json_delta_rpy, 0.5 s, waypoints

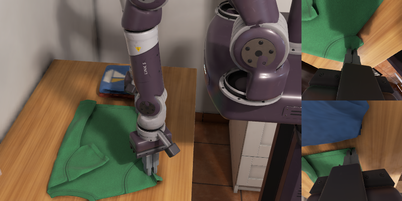R 333 -97 805, 3 -1 -100, -100 2 -3, 4. L 273 161 808, 0 0 -100, -86 -51 0, 6. Base. Camera 196 883 1555, 9 -80 -59, -99 -11 0

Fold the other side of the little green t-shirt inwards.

{"right": {"position": {"x": 3.4, "y": -0.5, "z": 6.7}, "rotation": {"roll": 0.3, "pitch": 1.7, "yaw": 0.0}, "grip": 0.01}, "left": {"position": {"x": 12.0, "y": 0.6, "z": 26.1}, "rotation": {"roll": 0.4, "pitch": -0.3, "yaw": -4.0}, "grip": 0.08}, "base": {"forward": -0.1, "left": 0.0, "turn_left": 0.0}}
